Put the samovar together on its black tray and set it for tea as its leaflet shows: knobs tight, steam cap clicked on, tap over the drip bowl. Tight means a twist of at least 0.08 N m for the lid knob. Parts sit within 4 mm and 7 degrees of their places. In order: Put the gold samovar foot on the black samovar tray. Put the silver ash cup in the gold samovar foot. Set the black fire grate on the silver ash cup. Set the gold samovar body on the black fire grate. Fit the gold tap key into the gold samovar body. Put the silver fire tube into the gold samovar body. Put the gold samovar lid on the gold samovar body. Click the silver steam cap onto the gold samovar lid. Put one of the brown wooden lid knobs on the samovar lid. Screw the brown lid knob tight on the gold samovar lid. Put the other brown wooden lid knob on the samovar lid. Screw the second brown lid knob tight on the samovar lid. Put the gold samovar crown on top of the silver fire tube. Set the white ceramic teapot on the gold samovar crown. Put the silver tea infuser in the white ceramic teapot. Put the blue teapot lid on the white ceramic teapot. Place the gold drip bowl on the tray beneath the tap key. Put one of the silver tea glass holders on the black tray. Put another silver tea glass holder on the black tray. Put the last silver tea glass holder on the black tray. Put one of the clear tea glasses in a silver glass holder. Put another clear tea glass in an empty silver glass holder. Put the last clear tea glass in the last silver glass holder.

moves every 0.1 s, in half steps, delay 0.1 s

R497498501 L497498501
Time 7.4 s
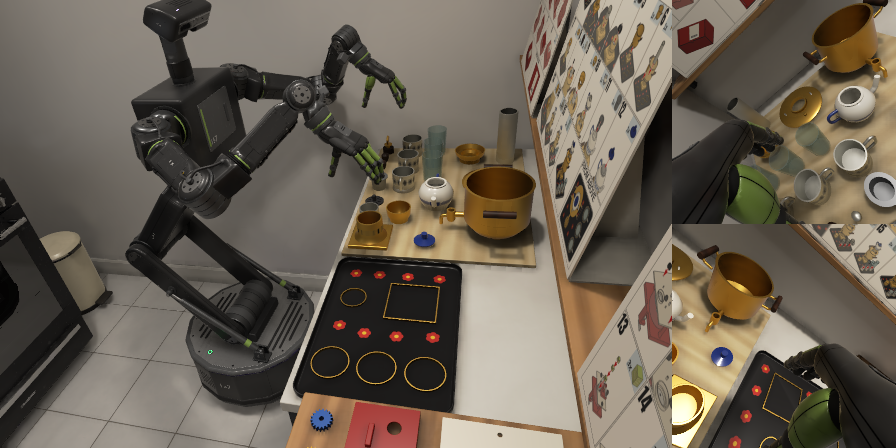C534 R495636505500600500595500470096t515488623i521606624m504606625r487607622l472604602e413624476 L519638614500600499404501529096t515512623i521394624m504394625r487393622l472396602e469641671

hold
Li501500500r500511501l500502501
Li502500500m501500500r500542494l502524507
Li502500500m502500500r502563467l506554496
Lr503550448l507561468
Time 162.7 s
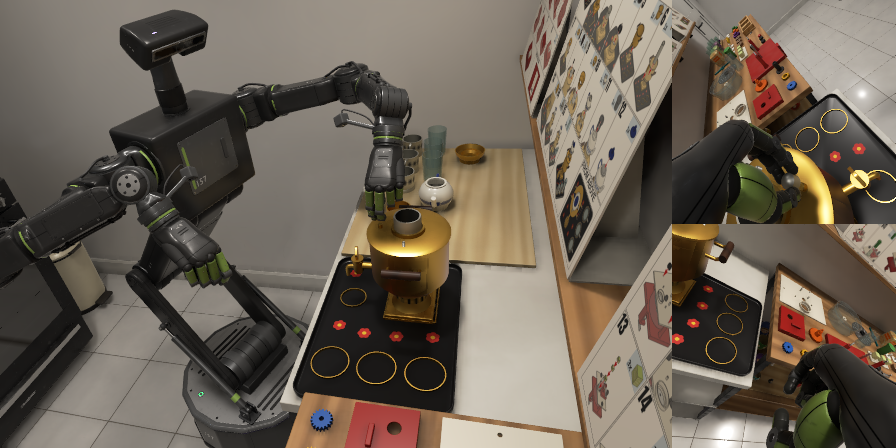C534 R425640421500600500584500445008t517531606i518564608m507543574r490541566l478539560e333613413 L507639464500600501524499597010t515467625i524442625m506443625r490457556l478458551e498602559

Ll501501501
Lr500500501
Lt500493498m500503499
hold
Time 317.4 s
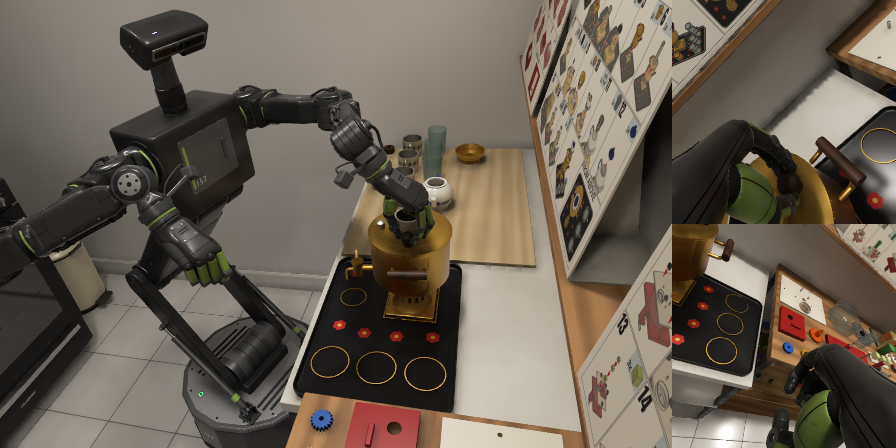C534 R425640421500600500584500445008t517531606i518564608m507543574r490541566l478539560e334612413 L519642446500600501407499536019t512471624i524438626m507436626r490457556l478458551e486606531

L497498501t505482495
L496498498
hold
Lt504486496i499505498m499507497
Lt501495499i500502499m500502499
Lt500501500i500499500m500499500
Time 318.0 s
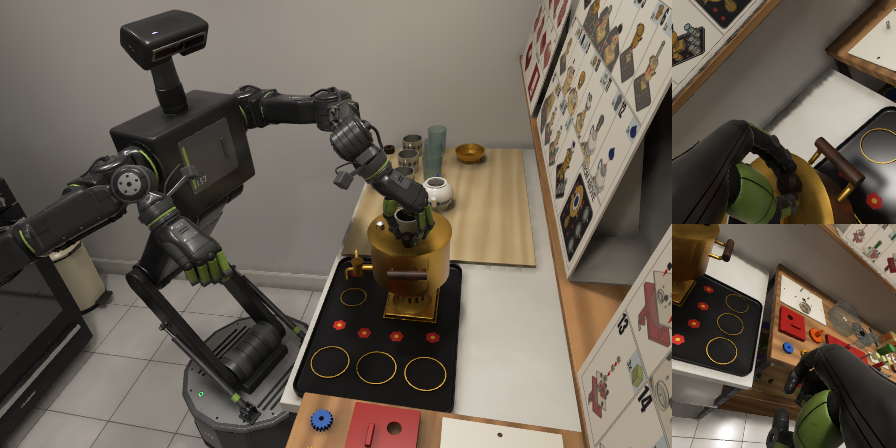C534 R425640421500600500584500445008t517531606i518564608m507543574r490541566l478539560e333612413 L519642446500600501407499536020t512472624i524438625m507436626r490457556l478458551e485606530

Lt500503500i500497500m500497500
Lt500505500i500495500m500495500
Lt502508500i500490500m500492500r500500503l500502504
Lt502505500i500493500m500494500r500501504l500501503
Lt502502500m500498500r500502507l501502505
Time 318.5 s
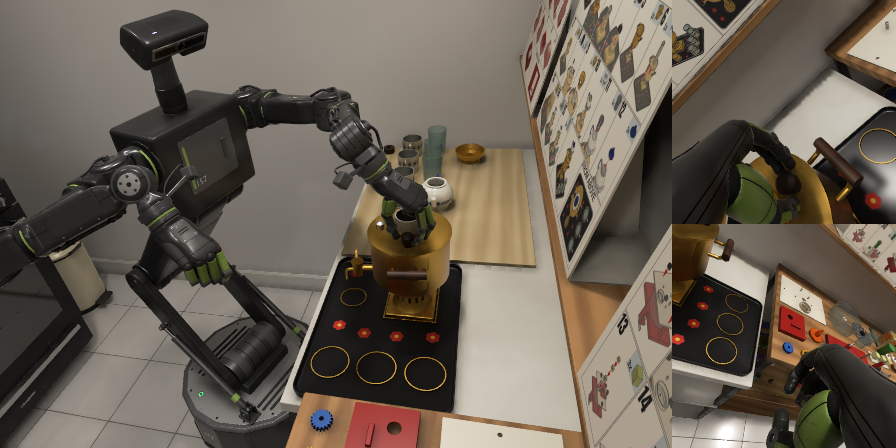C534 R425640421500600500584500445008t517531606i518564608m507543574r490541566l478539560e333612413 L518642446499600501407499536034t513478624i524430625m507429626r490458558l478459553e485606530

Lr500501504l500500503
Lt501499500r500499503l500500503
Lr500500502l500500502
Lr500500502
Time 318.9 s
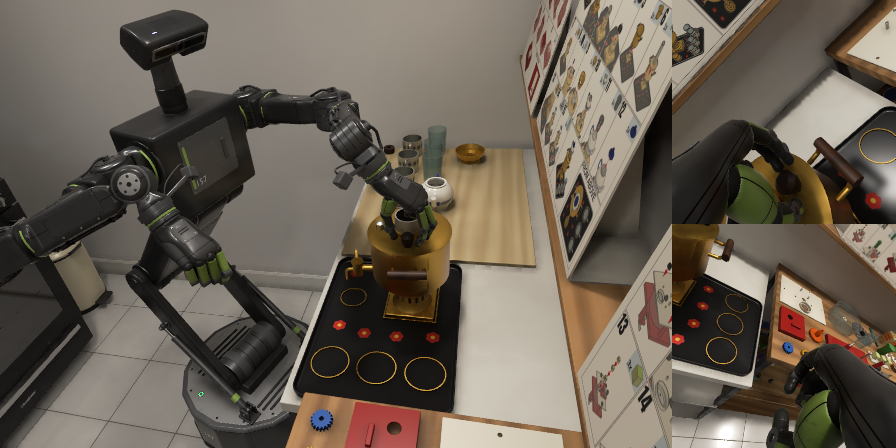C534 R425640421500600500584500445008t517531606i518564608m507543574r490541566l478539560e333612413 L518642446499600501407499536036t515478624i524428625m507428626r490459564l478460558e485606530

hold
L498494504r500501501l501500501
L498482504r500501501
L498470504
L498464504r500500501l500501501e490472493
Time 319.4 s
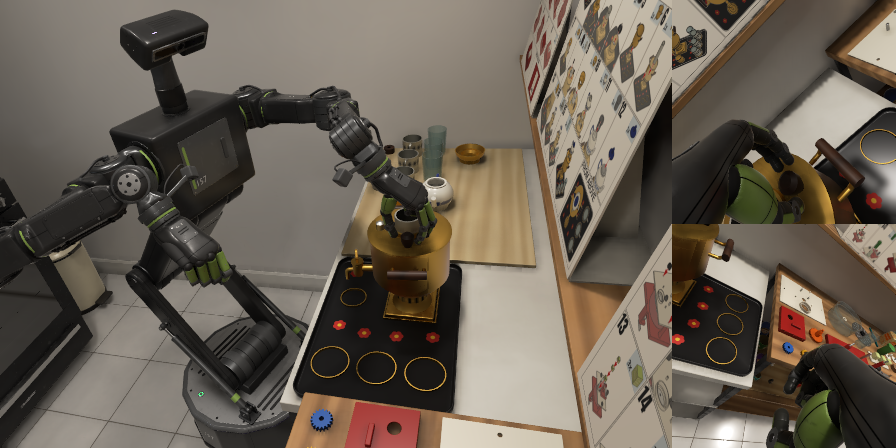C534 R425640421500600500584500445008t517531606i518564608m507543574r490541566l478539560e333612413 L518639446499600501407499536035t515478624i524428625m507428626r490460565l479460559e484605530

L498466504e489468495
L498476504
hold
L501498503
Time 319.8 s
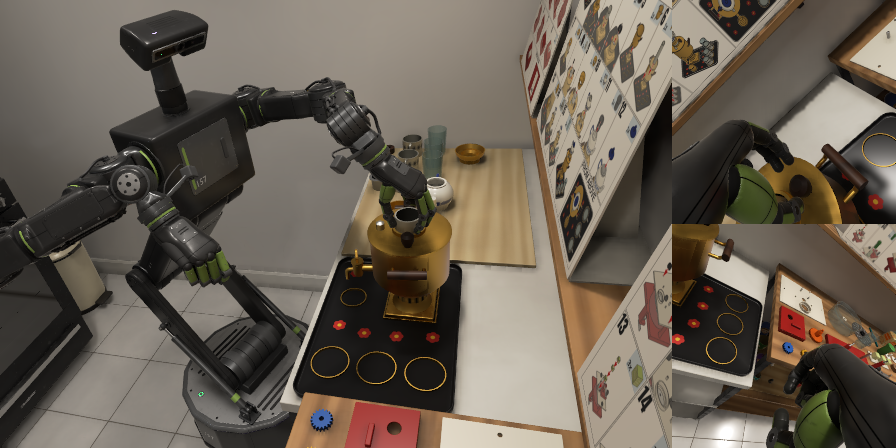C534 R425640421500600500584500445008t517531606i518564608m507543574r490541566l478539560e333613413 L518634446499600501407499536035t515478624i524428625m507428626r490460566l479461559e483600530

hold
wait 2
Lt500504501i499495501m499504497
Lt500514502i497484502m498518486
Lt500525500i496474500m499527468
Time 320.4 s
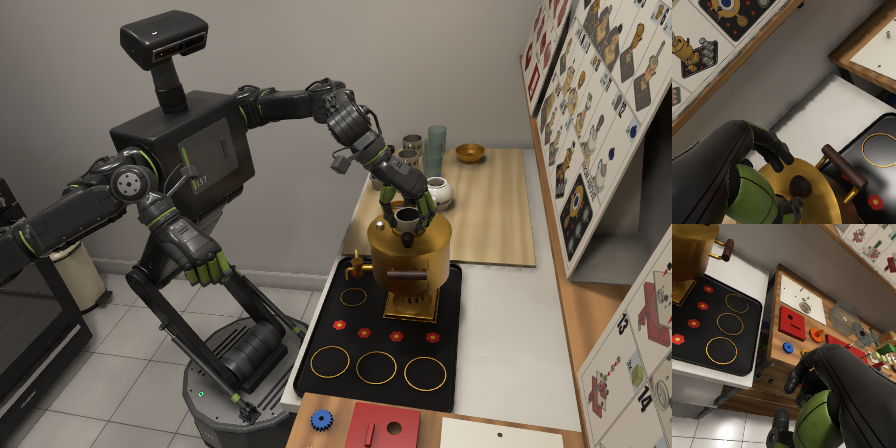C534 R425640421500600500584500445008t517531606i518564608m507543574r490541566l478539560e334613413 L518634446499600501407499536036t515479624i524427626m507429625r490460566l479461559e483600530

Lt501528498i495473497m500521459
Lt501520497i494483496m501509466
Lm501502484
Li497498499m501501494
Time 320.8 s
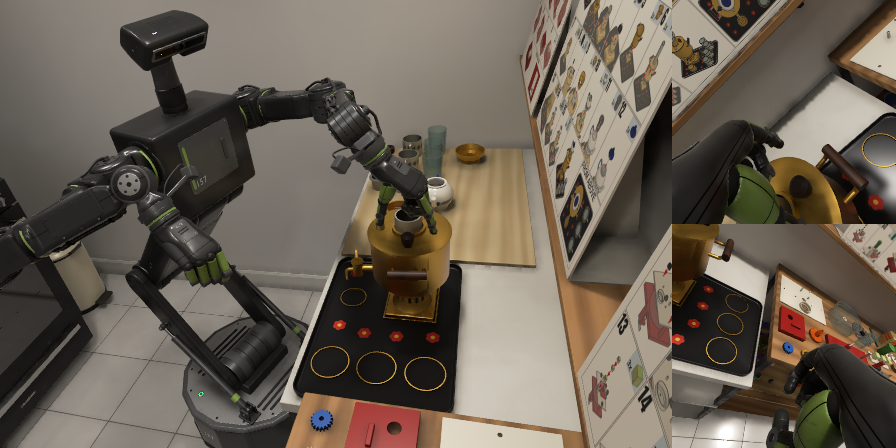C534 R425640421500600500584500445008t517531606i518564608m507543574r490541566l478539560e334613413 L518634446499600501407499536069t515510624i517396624m506456579r490460566l479461559e483600530

Lm500500497
Lt500501500
L500498509t500496501i500504502
L504498530498496499500
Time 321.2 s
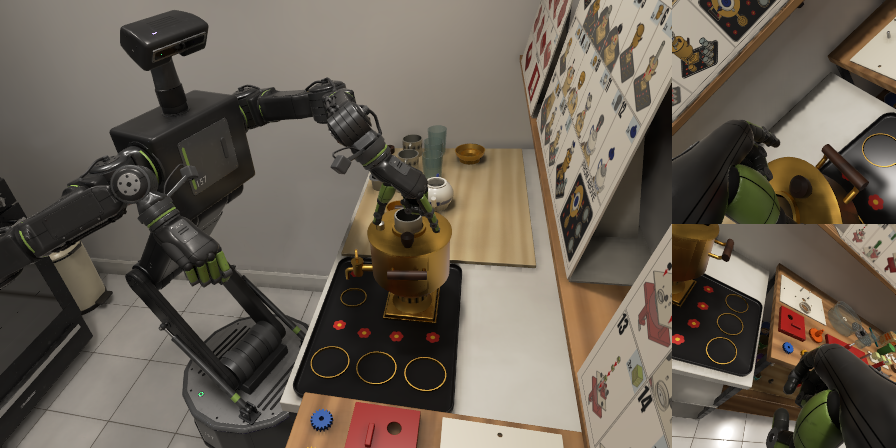C534 R425640421500600500584500445008t517531606i518564608m507543574r490541566l478539560e334613413 L519634446499600501407499536071t515511623i515395624m506456575r490460566l479461559e484600530

L507498558498492499500
L512498586500490500500
L517498604500488500500
L518498613500486500500e543498596
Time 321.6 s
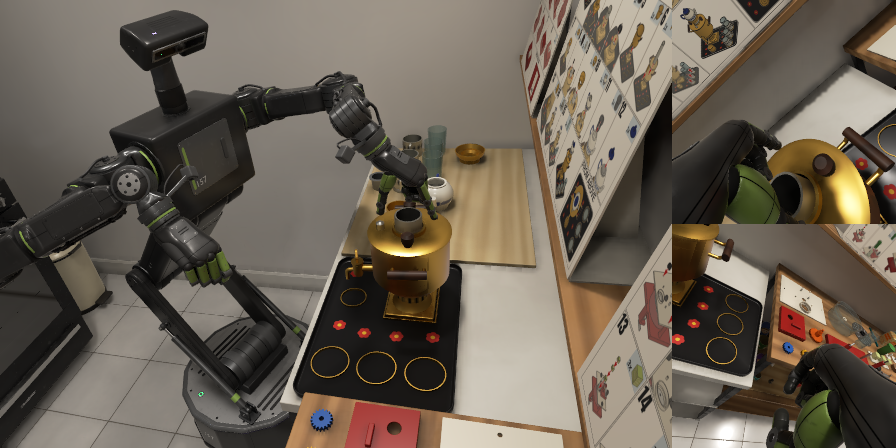C534 R425640422500600500584500445008t517531606i518564608m507543574r490541566l478539560e334613413 L521635462500600500405500530065t515508624i515399625m506456574r490460566l479461559e493601546

L516500612500486500500e535498594
L516506612502486501500e528504595
L515516605502486501500
L512532577502488501500
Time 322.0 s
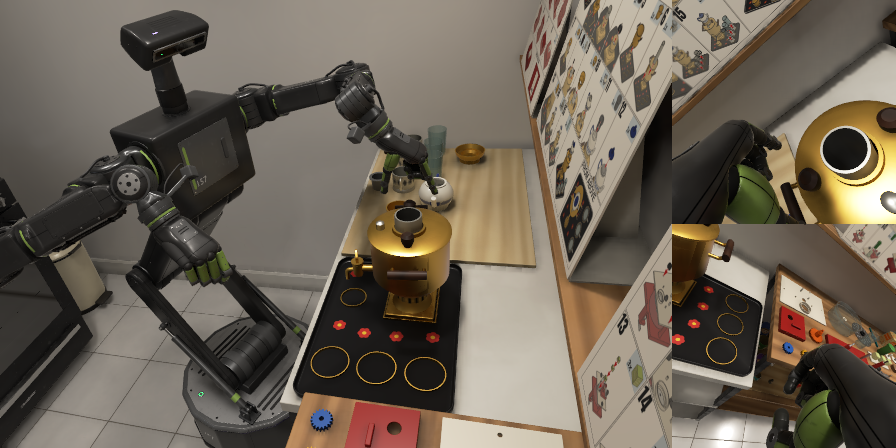C534 R425640422500600500584500445008t517531606i518564608m507543574r490541566l478539560e333613413 L525637485501600500402501519065t515508624i515399625m506456574r490460566l479461559e500602566

L506542544
L503528519500498500500
L500508504500498500500
hold
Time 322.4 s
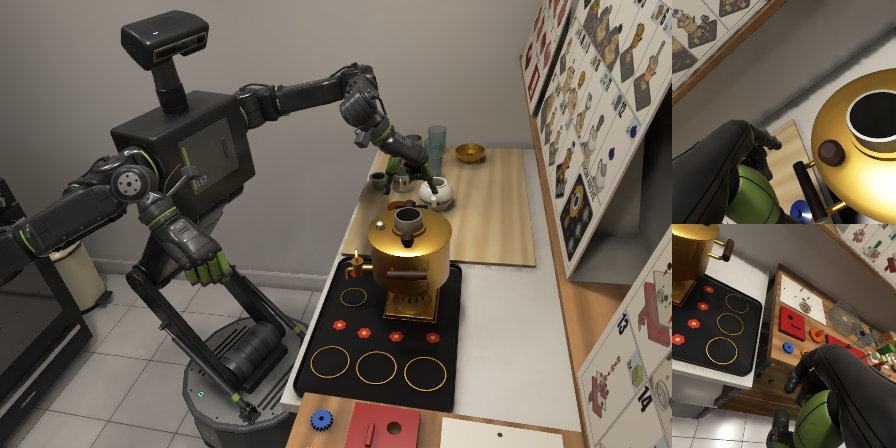C534 R425640421500600500584500445008t517531606i518564608m507543574r490541566l478539560e333613413 L526643490501600500401501516065t515508624i515399625m506456574r490460566l479461559e501606571

hold
L498514504
L496530505
L497542503498500499500
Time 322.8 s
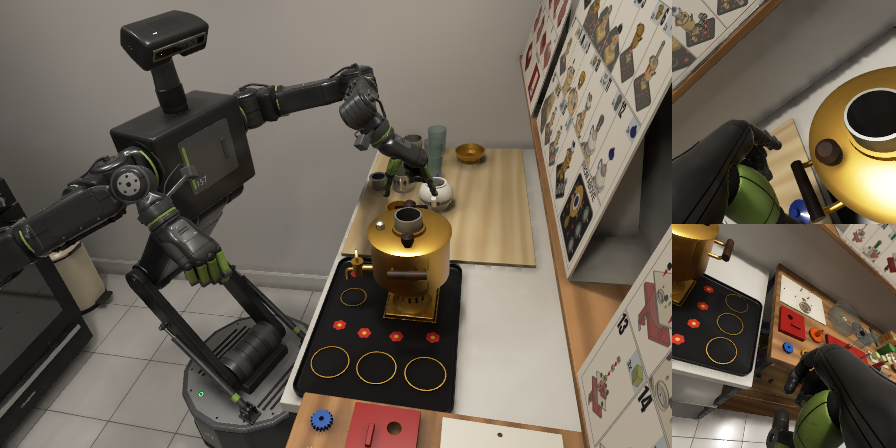C534 R425640421500600500584500445008t517531606i518564608m507543574r490541566l478539560e333613413 L526645490501600500401501516065t515508624i515399625m506456574r490460566l479461559e501606571

L497542501
L498534504
L498524504
L501512503
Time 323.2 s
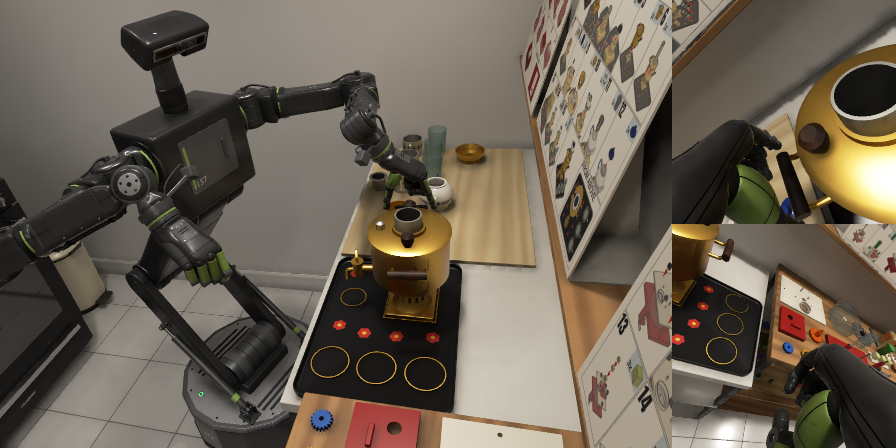C534 R425640421500600500584500445008t517531606i518564608m507543574r490541566l478539560e333613413 L525654490501600500401501516065t515508624i515399625m506456574r490460566l479461559e502611572

Le500498500
L498498504
Lt500493500i500505500
hold
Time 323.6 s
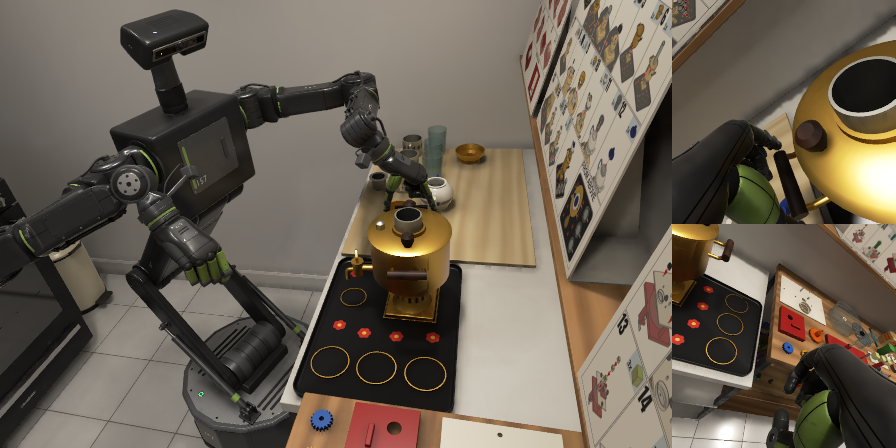C534 R425640421500600500584500445008t517531606i518564608m507543574r490541566l478539560e333612414 L525654490501600499401501516063t515506624i515400625m506456574r490460566l479461559e502611572

Li500505500
Lt500494500i500505500
Lt500493500i500505500
Lt500493500i500505500
Lt500494500i500499500
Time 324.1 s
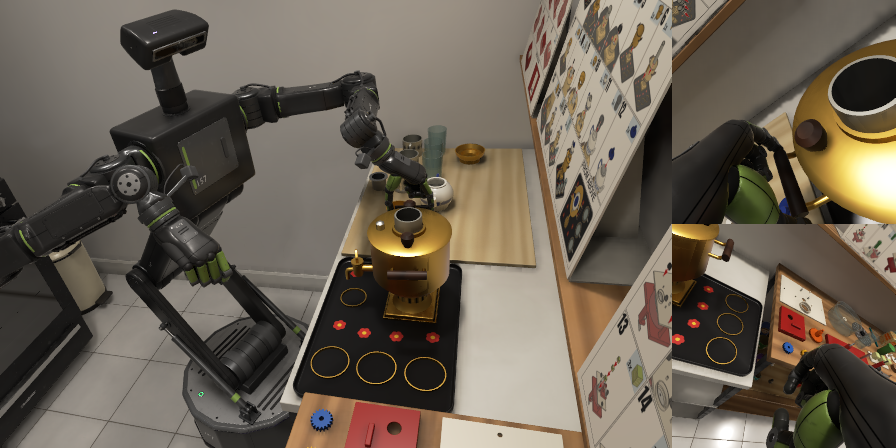C534 R425640421500600500584500445008t517531606i518564608m507543574r490541566l478539560e333612414 L525654490501600499401501516051t516497624i515407625m506456574r490460566l479461559e502611572

Lt500496500i500504500
Lt500492501i500509501m500500498r500500498l500500498
Lt500490500i500513501m500500497r500500497l501500497
Lm500500497
Lt500489500m500500497r500500497l501499497
Lm500500497r500500497
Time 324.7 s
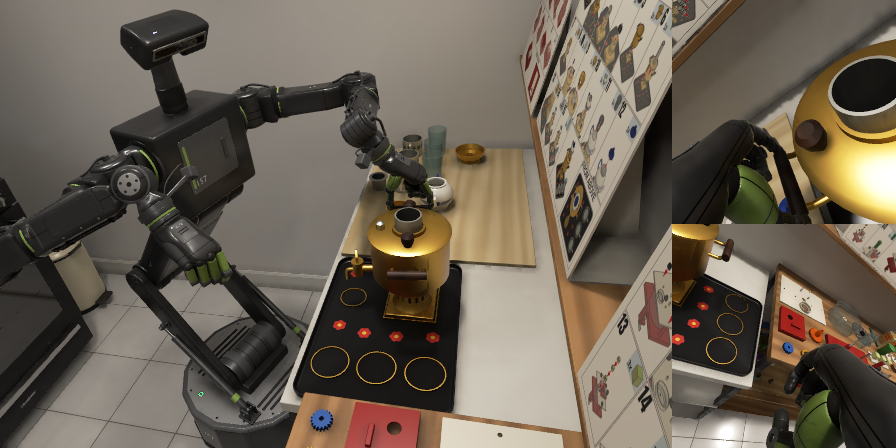C534 R425640421500600500584500445008t517531606i518564608m507543574r490541566l478539560e333612414 L525654490501600499401501516048t515495624i515408625m506456571r490460563l479461557e502611572

Lm500500497r500500497l500500498
Lm500500497r500500497l500500498
L501498503
L505498502m501500497r500499497l500499498
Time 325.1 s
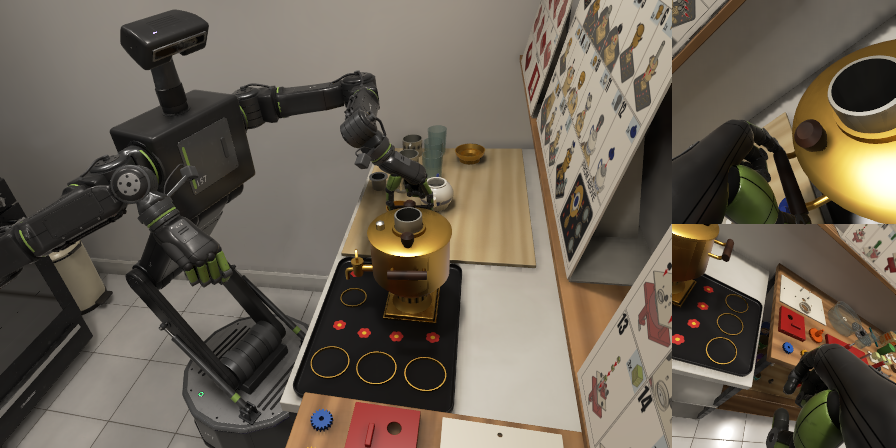C534 R425640421500600500584500445008t517531606i518564608m507543574r490541566l478539560e333612414 L525654490501600499401501516047t515494624i515408625m506456568r490460560l479460554e502611572

L511498500
L515498500m500500497l500499498
L515498500r499499498
L510498502
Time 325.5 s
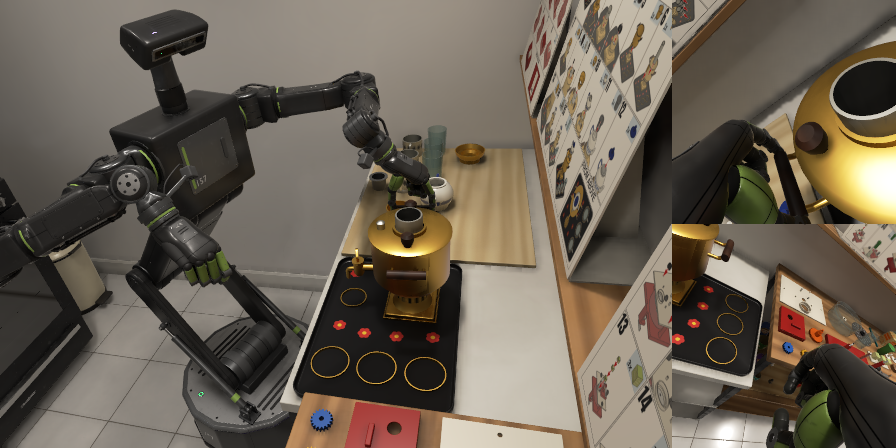C534 R425640421500600500584500445008t517531606i518564608m507543574r490541566l478539560e333612413 L527654490501600500401501516048t514496624i515410626m506456564r490459557l478459552e502611571

Lt503487500i500509500m500499499r500499499l500499499
L503498503
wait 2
L503498503t504487500r499499500
L505498502
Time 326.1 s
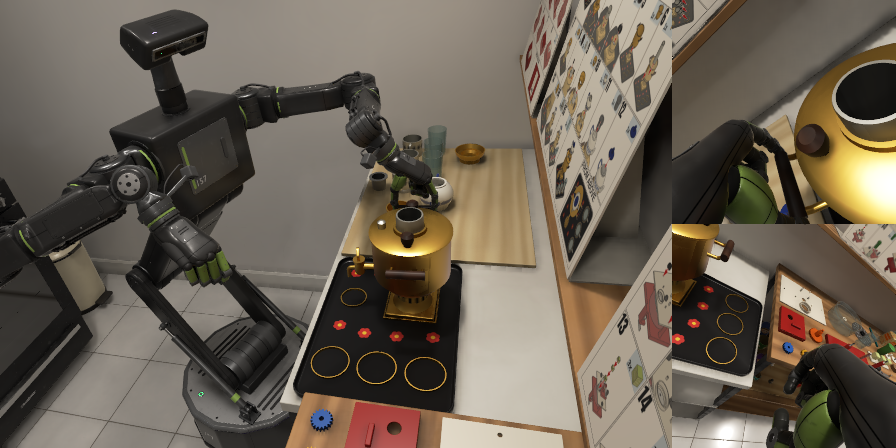C534 R425640421500600500584500445008t517531606i518564608m507543574r490541566l478539560e333612413 L528654490501600500401501517049t513497624i516411626m506455563r490458556l478458550e502611572

hold
L505498502
Lt505486500i499507500
hold
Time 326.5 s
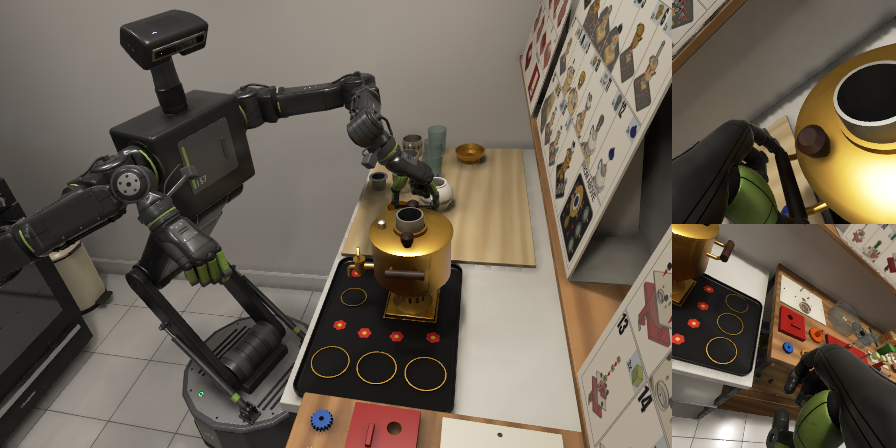C534 R425640421500600500584500445008t517531606i518564608m507543574r490541566l478539560e333612413 L529654490501600500401501517049t514497624i515411625m506455563r490457556l478458550e502611571

hold
Lt503493500i500504500
Lt500501500i501500500
Lt500502500i500498500
Lt500503500i500495500
Lt501508500i500490500m500501503r500501502l500501501
Lt502508500i500491500m500501506r500501504l501502505
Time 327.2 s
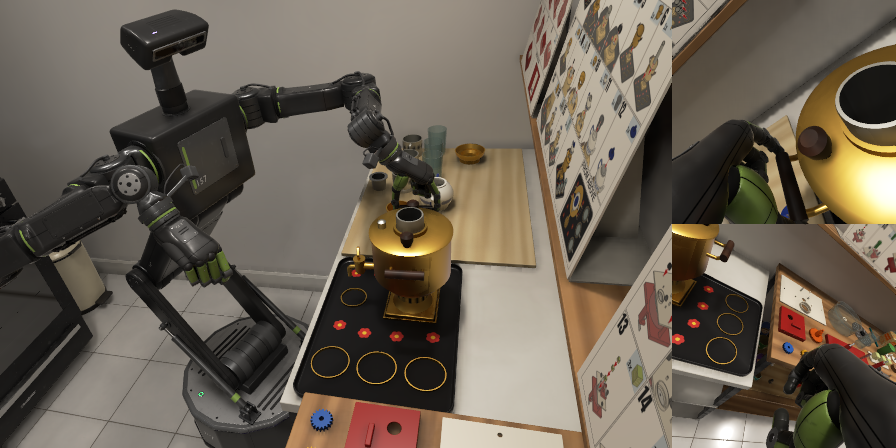C534 R425640421500600500584500445008t517531606i518564608m507543574r490541566l478539560e333612413 L529654490501600499401501516054t513501624i516409626m506455563r490457556l478458550e502611571

Lt502505501m500500506l500501504
Lt501500501i499499500m500500506r500501506l501502504
Lm500500505l501501504
Lm500501504r500501504l501501504
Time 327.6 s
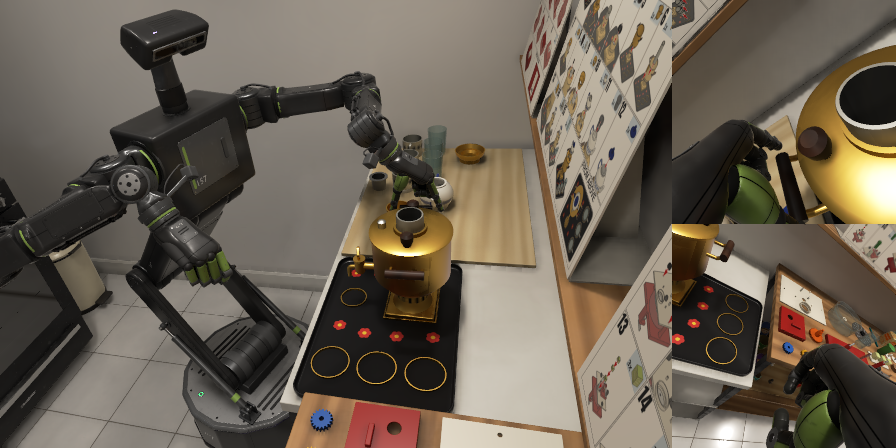C534 R425640421500600500584500445008t517531606i518564608m507543574r490541566l478539560e333612414 L529654490501600499401501516066t515508624i515399625m506456570r490459561l478460555e502611571

Lr500500502
Lm500500501r500500502l500500502
hold
L499488502
L499470502
